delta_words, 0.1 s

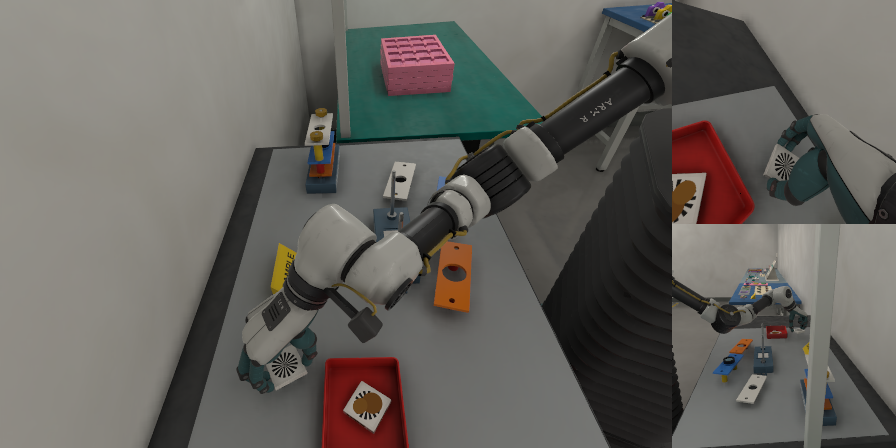R -108 492 236, 0 100 0, -89 0 -46, 46, tips 15 16 124, 24 77 125, 7 77 125, -10 42 58, -22 41 53. Base. Camera 538, -5 67 74, 100 7 0

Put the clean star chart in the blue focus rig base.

R left 1 up 6 tipaway 0 close 15t501508499i499496499m500497499r500500500l500500500
